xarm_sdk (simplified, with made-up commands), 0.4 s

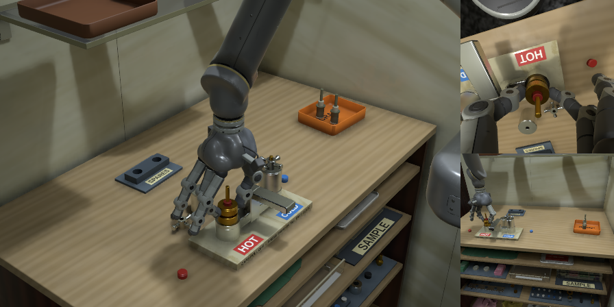R 583 58 99, 0 0 -100, 32 95 1, 35, tips 0 -30 175, 30 99 175, 0 28 178, -30 103 173. Camera -88 923 860, 53 -68 -51, -79 -61 0
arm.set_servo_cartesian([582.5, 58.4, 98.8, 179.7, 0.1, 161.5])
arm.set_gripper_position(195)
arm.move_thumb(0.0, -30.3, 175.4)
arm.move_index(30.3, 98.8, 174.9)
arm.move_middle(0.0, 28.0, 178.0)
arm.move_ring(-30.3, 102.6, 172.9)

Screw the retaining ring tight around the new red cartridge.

arm.set_servo_cartesian([581.8, 58.1, 98.9, 179.8, 0.0, 112.3])
arm.set_gripper_position(110)
arm.move_thumb(0.0, -21.2, 173.4)
arm.move_index(30.3, 96.2, 176.1)
arm.move_middle(0.0, 12.4, 173.8)
arm.move_ring(-30.3, 97.3, 175.3)
